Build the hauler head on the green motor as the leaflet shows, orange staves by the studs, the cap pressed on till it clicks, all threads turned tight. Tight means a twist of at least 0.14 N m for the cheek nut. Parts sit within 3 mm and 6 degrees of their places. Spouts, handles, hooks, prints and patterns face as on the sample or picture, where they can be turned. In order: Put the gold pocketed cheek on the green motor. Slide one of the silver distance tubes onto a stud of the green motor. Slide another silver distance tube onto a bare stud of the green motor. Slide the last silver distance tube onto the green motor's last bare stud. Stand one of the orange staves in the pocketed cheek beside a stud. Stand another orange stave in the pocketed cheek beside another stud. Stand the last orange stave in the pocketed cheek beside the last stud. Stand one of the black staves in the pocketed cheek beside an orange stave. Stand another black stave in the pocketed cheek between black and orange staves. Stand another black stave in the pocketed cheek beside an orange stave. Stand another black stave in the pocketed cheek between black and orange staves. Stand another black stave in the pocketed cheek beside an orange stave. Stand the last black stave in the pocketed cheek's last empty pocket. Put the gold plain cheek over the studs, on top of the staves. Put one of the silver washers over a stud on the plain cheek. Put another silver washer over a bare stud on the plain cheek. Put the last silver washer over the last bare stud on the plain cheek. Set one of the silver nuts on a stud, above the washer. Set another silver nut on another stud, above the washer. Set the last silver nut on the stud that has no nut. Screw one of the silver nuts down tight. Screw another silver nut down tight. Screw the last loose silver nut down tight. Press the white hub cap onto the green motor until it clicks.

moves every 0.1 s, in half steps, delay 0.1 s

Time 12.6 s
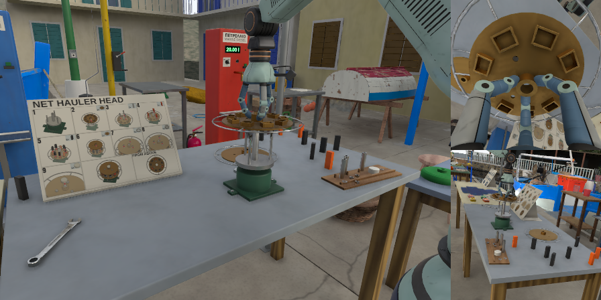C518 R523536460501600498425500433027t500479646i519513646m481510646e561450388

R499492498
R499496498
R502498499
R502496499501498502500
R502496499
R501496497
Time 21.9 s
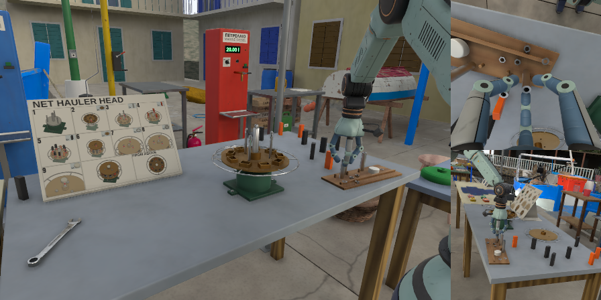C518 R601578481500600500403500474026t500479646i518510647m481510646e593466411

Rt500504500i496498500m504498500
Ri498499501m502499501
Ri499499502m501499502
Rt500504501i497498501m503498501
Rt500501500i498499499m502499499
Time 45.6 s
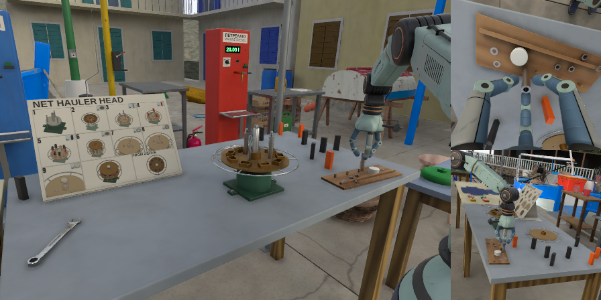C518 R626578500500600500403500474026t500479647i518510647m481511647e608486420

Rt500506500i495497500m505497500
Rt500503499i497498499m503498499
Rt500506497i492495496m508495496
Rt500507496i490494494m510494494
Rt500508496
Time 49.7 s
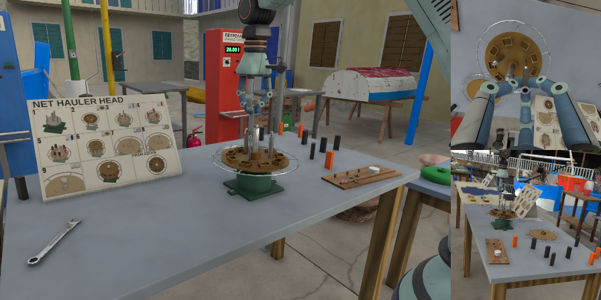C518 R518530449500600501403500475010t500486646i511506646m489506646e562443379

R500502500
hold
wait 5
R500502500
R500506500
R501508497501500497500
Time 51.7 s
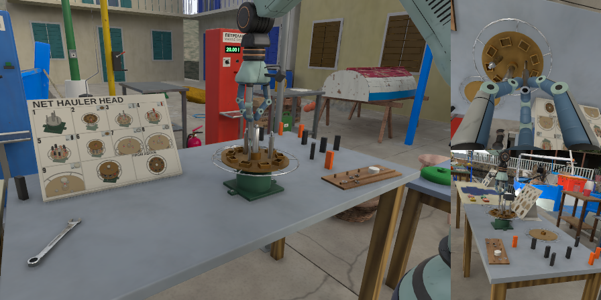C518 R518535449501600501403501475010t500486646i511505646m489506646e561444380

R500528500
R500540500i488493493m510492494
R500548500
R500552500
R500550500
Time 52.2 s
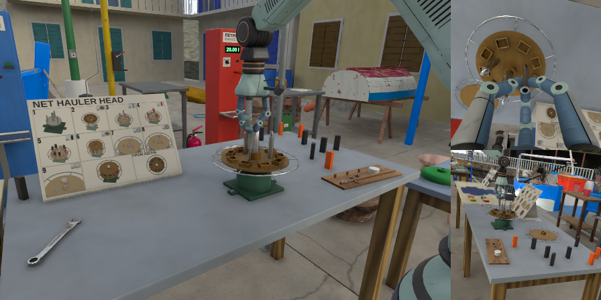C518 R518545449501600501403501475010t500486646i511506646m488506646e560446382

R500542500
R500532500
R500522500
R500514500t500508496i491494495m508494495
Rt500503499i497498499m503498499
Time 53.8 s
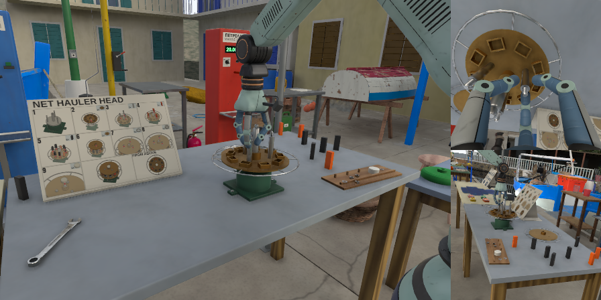C518 R518553449501600501403501475026t500479646i518510646m482510646e558449385

R503438503499498498500
R513428510499494498500
R525430518498494501500
R543444530498494501500
R558464541500492500500
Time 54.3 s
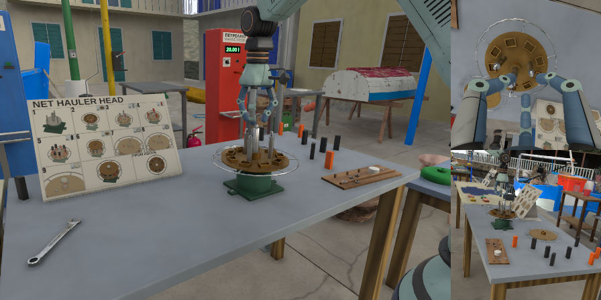C518 R522535452501600501404501471040t500472646i524514646m476514646e562445381

R571486550500492500500
R582502557500490500500
R586518559500490500500
R584526560500492500500
R584532560500492500500
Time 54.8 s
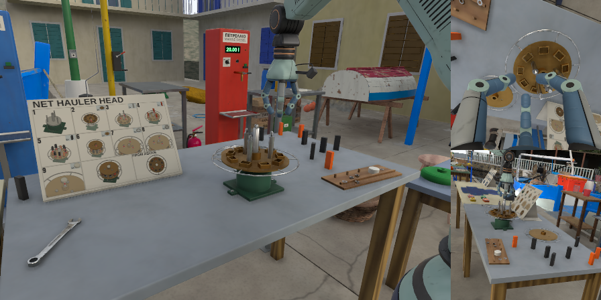C518 R543535467500600500407500463040t500472646i524514646m476514646e569446388

R583532558500490500500
R582532557502490499500
R583532558502492499500
R582532557502492499500
R583534558500490500500
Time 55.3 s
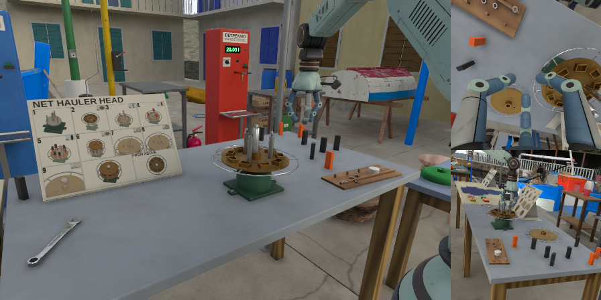C518 R565543484500600500411500455040t500472646i524514646m476514646e576455400

R580534557500490500500
R582534557502492499500
R582532557502492499500
R580536555500490500500
R571546550502490499500
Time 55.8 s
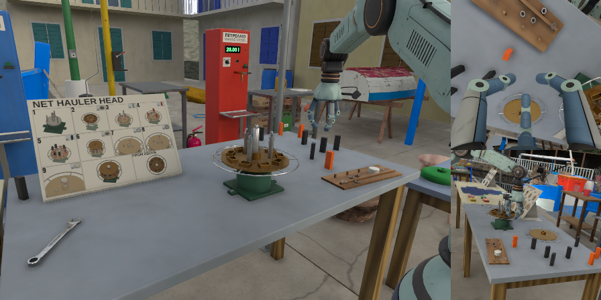C518 R588553500500600500415500447040t500472646i524514646m476514646e587471414

R562554544502492499500
R539550527502494499500
R519542514
R507530506500498500500
R503520501500498500500
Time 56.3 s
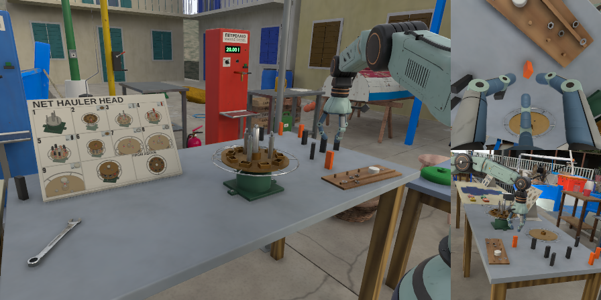C518 R600565508500600500418500442040t500472646i524514646m476514646e595490422

R501510502
hold
hold
hold
hold
R500516500
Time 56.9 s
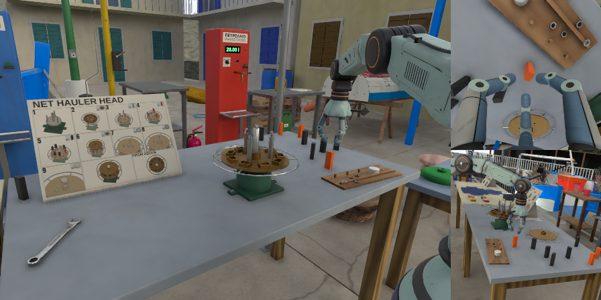C518 R600567509500600500419500442040t500472646i524514646m476514646e595491423

R500532500
R498542501
R498540501
R500534500
R502524499
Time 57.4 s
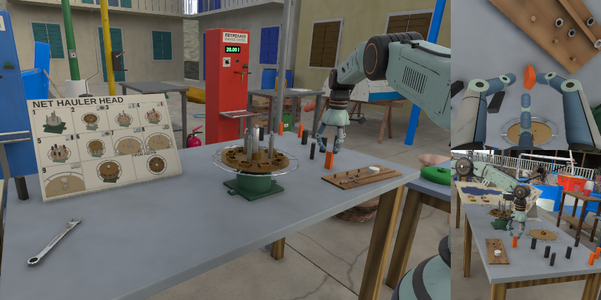C518 R600576509500600500419500442040t500472646i524514646m476514646e595495424

R500514500
hold
hold
Rt500506500i496497500m505498500
Rt500502500i499499500m501500500
Rt500504498i494497498m506497498
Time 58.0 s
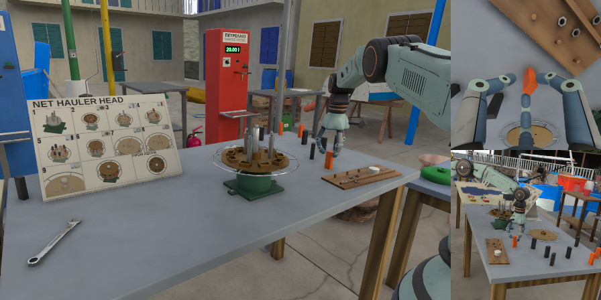C518 R600579509500600500419500442038t500473646i524514646m477513646e595496424

Rt500505500i496498500m504498500
Rt500504501m503498501
Rt500502501i498499501m502499501
Rt500504500i502501500m501499500
Rt500503498i496498498m504498498
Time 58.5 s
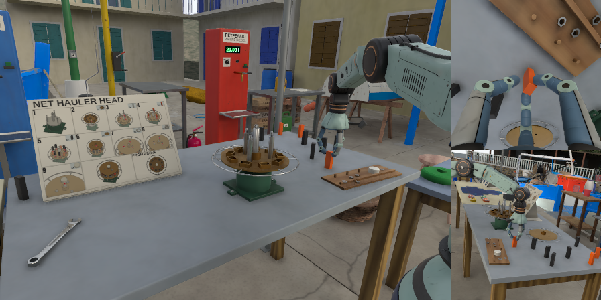C518 R600579509500600500419500442028t500479647i519511646m481511647e595496424

Rt500506497i491495496m509495496
Rt500507496i487493494m512493494
hold
Rt500503499
hold
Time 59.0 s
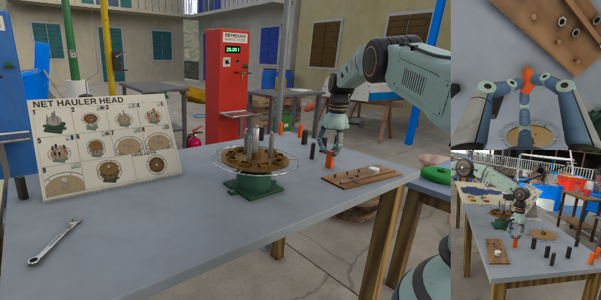C518 R600579509500600500419500442018t500487643i518507645m483506645e595496424

Ri490498496
hold
hold
R500486500
R500470500500502500500
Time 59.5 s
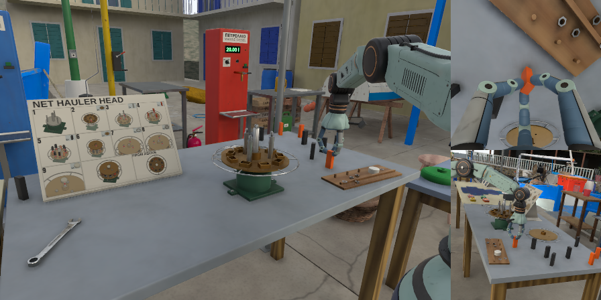C518 R600578509500600500419500442017t500488643i518507645m483506645e595496424

R497454497500506500500m511498496
R490442491500508500500
R477426481500512500500
R462420471499516503500
R447426457499518503500
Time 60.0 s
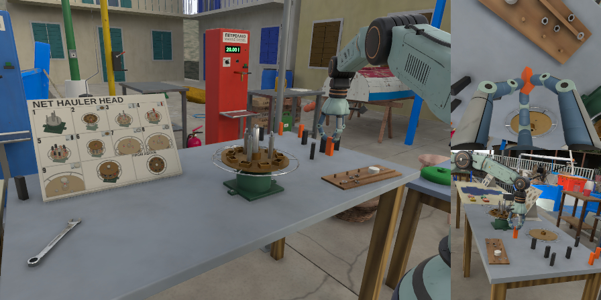C518 R596563506500600500414500448017t500488643i518507645m483506645e594486421

R438440450500516500500
R431452444500516500500
R425460440499516503500
R425470440499516503500
R424476439498516501500
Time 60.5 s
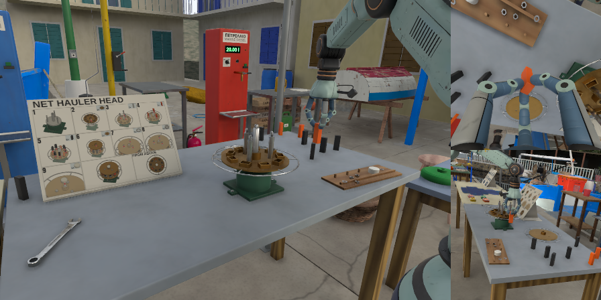C518 R578548491498600501407499463017t500488643i518507645m483506645e584463409

R423478437498516501500
R424478439498516501500
R424478439499516503500
R424480439499516503500
R430490443498516501500
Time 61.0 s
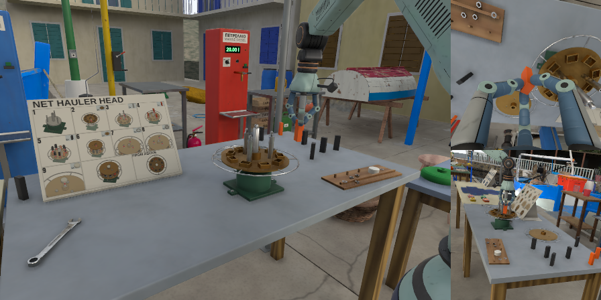C518 R557543473497600501403498478017t500488643i518507645m483506645e575450395

R437500448498514501500
R455512465499510503500
R472520479499506503500
R485522489500504500500
R492522492500504500500
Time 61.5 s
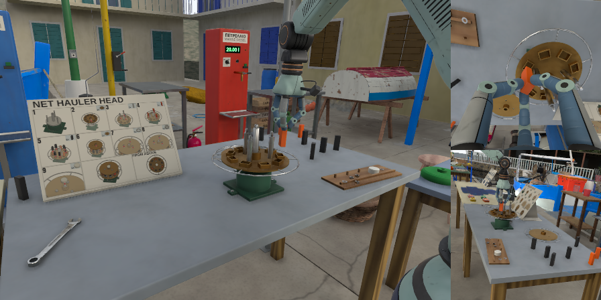C518 R544545462496600501401497488017t500488643i518507645m483506645e570446387

R497518497
R500514500500502500500
R500510500
hold
hold
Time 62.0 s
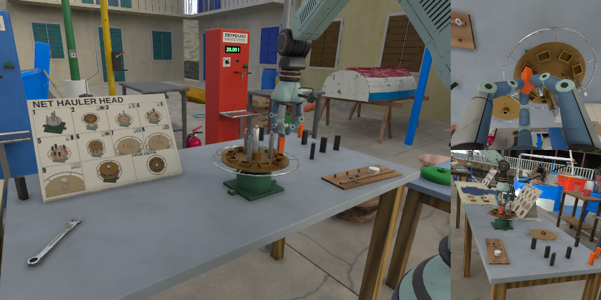C518 R543549462497600501401497490017t500488643i518507645m483506645e569447388

hold
Rm511499495
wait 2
R500502500m510499496
R500506500
R500508500
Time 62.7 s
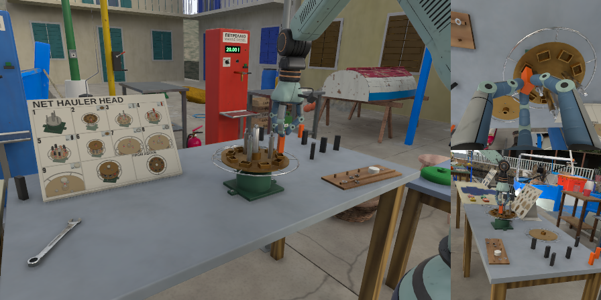C518 R543549462497600501401497490017t500488643i518507645m483506645e569447388

R500506500499500498500
R500506500
R498510501
R498510501
R500510500i489499496
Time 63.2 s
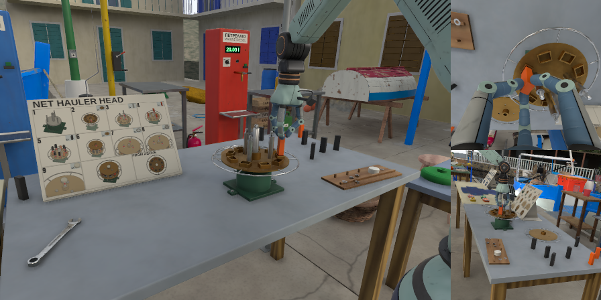C518 R543551462497600501401498490017t500488643i518507645m483506645e569448389

R500510500
R500510500
R500508500i495499498m505499498
Rt500499500i500499500m501500500
Rt500498500i502501500m498501500
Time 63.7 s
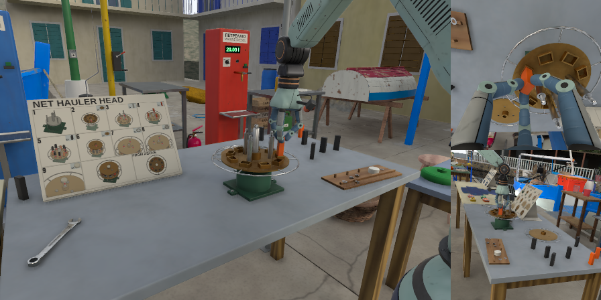C518 R543554462497600501401498490018t500488643i518507645m483506645e569449390

Rt500497500
hold
hold
hold
hold
R500488500
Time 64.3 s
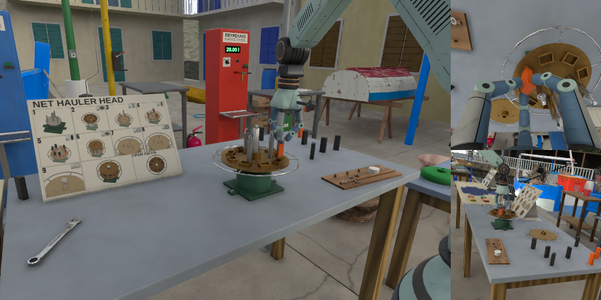C518 R543554462497600501401498490023t500485643i520508645m480507645e568449390

R500474500
R500458500
R500446500t500496502i500501501m500502501
R500446500t500494502i500503501m499503501
R500454500t500494502m499504501
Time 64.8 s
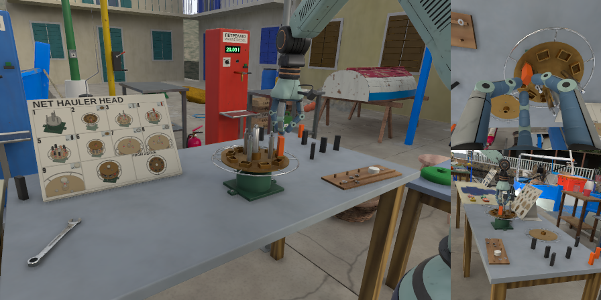C518 R543545462497600501401497490023t500484643i520508645m481508645e570446387

R500474500t500495502i500503501
hold
hold
hold
R500498500
hold
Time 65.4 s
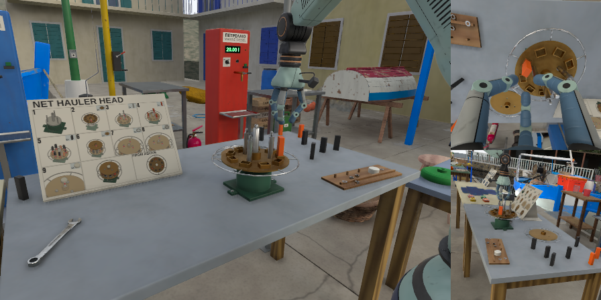C518 R543539462497600501401498490031t500477646i520512646m480511646e570444385

Re502512495
Re503520492
R502498499e503526492
Re502524490
Re502530490
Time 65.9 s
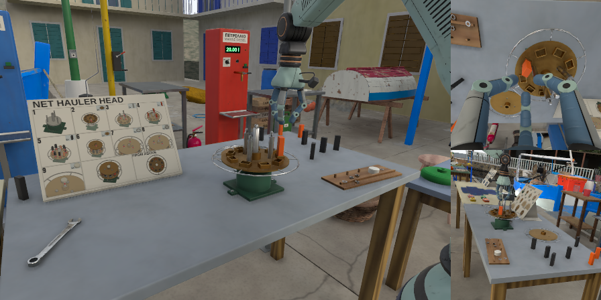C518 R543539462497600501401498490031t500477646i520512647m480511646e571448384

Re502534490
Re503536492
Re503534492
Re503534492
R499500503e502536495
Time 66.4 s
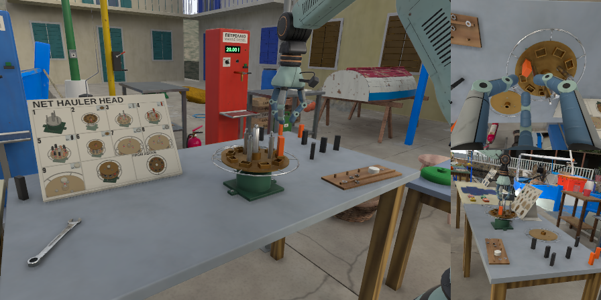C518 R543539462497600501401498490031t500477646i520512647m480511646e572457382

Re502536495
R500500500e502534495
Re500534496
Re500534496
Re499532498
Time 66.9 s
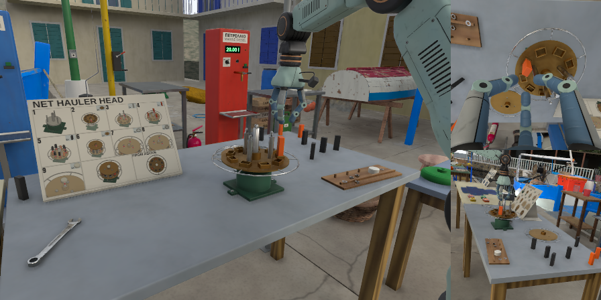C518 R543539462497600501401498490031t500477646i520512647m480511646e572466380

R500502500e499526498
Re499522498
hold
R498502501e500510500
Re500508500
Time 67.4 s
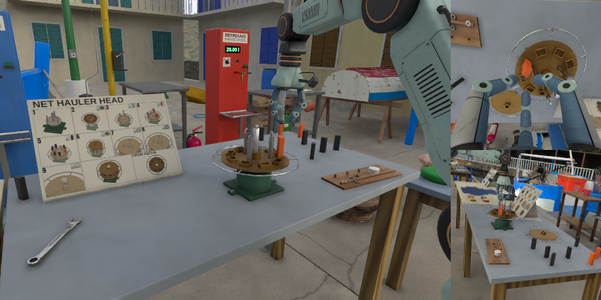C518 R543539462497600501401498490031t500477646i520512647m480511646e572473379

hold
hold
hold
hold
B501499500
B502496500
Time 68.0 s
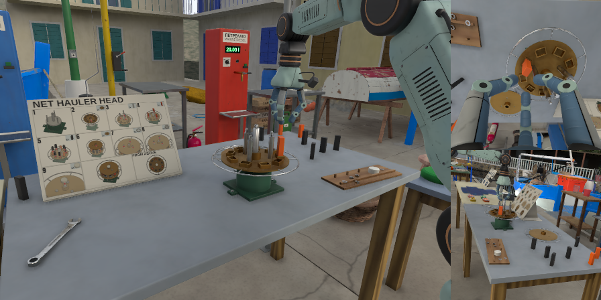C518 R543539462497600501401497490031t500477646i520512647m480511646e572474379

B504493500
B506490500
B508486500
B510483500
B512480500
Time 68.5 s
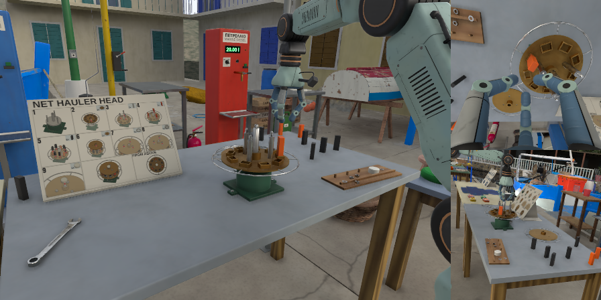C518 R545539468497600501401498490031t500477646i520512647m480511646e573474384

B514478500
B515475500
B517472500
B518470500
B519468500
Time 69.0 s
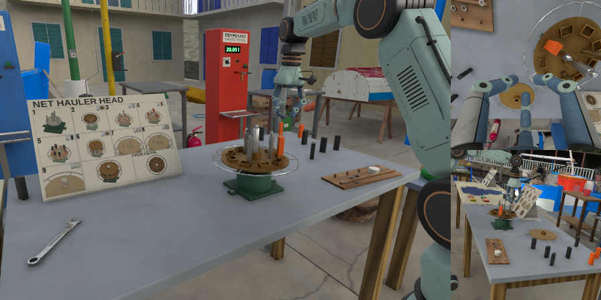C518 R549539483497600501401498490031t500477646i520512647m480511646e577474399

B520467500
B521466500
B522464500
B522462500
B522462500
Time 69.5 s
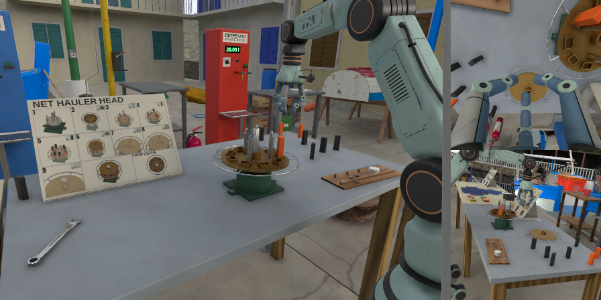C518 R554539505497600501401498490031t500477646i520512647m480511646e582474420

B523462500
B524461500
B524462500
B523462500
B522463500
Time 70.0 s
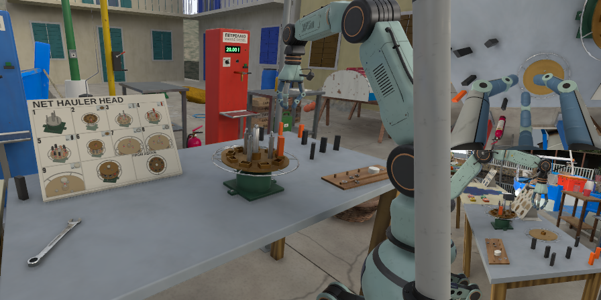C518 R560539529497600501401497490031t500477646i520512647m480511646e588474444

B522463500
B521465500
R500500500 B520466500
B519468500
B518471500
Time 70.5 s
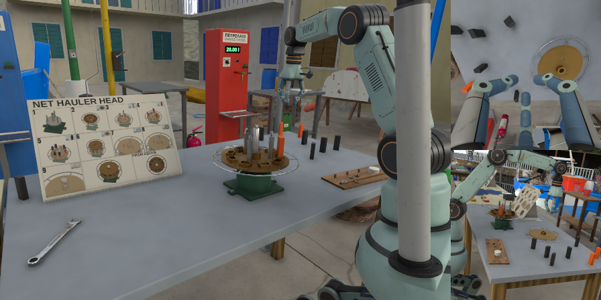C518 R566539551497600501401498490031t500477646i520512647m480511646e594474467

B516473500
B515475500
B513478500
B512480500
B510483500
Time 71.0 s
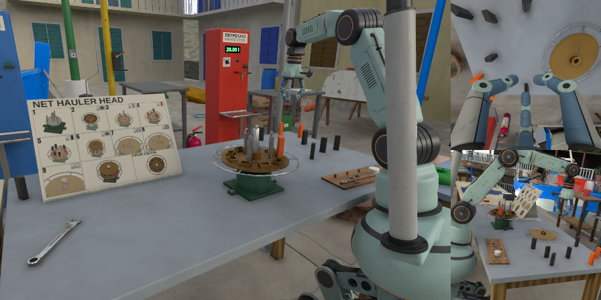C518 R570539567497600501401497490031t500477646i520512647m480511646e598474483

B509486500
B507490500
B504493500
B502496500
hold
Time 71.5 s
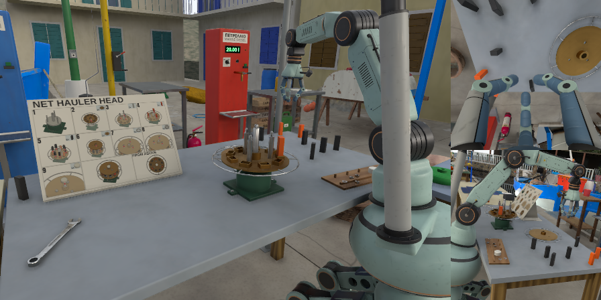C518 R571539574497600501401498490031t500477646i520512647m480511646e600474491

hold
hold
hold
hold
R500498500t500495500i504502500m496503500
R500494500
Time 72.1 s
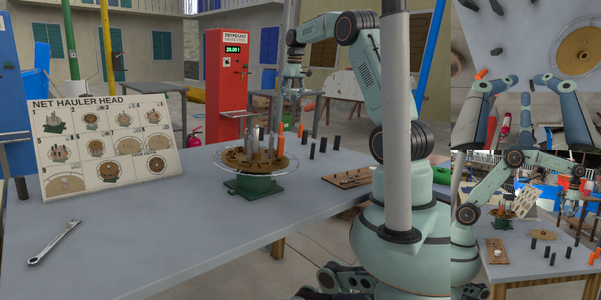C518 R571539574497600501401498490031t500477646i520512647m480511646e600474492

R501492502
R500492506502500499500
R501494513503500501500
R501500523503500501500
R505514548506500500500
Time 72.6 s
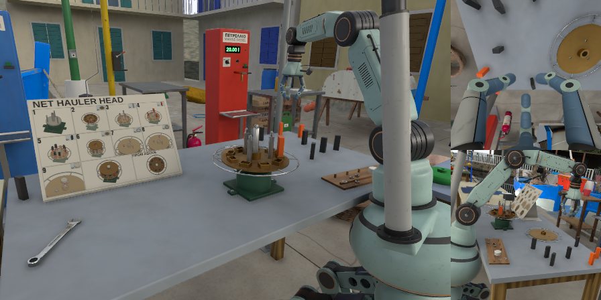C518 R572537576497600502401497490040t500472646i524514647m476514646e600474492

R506530571509498501500
R509542583510498502500
R510548585512500502500
R508550586514500503500
R508550586514498503500
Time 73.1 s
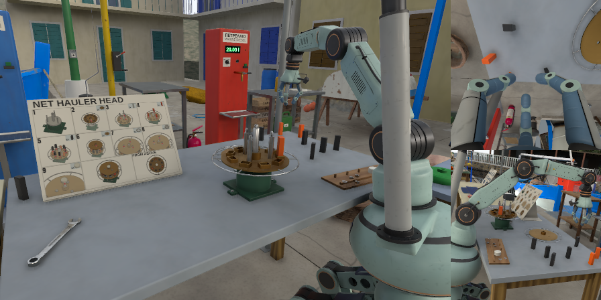C518 R573547597496599510401497489040t500472646i524514647m476514646e599485506

R509550588513498501500
R508550586512500502500
R508552586514500503500
R508554581514498503500
R506546560512498502500
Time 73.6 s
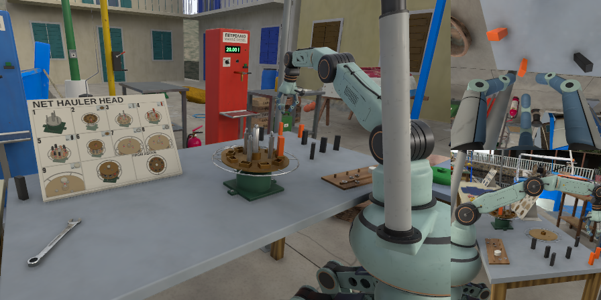C518 R575560621494597521401497487040t500472646i524514647m476514646e600505522

R504538540
R500524522504500500500
R498516512
R500508504503500501500
hold
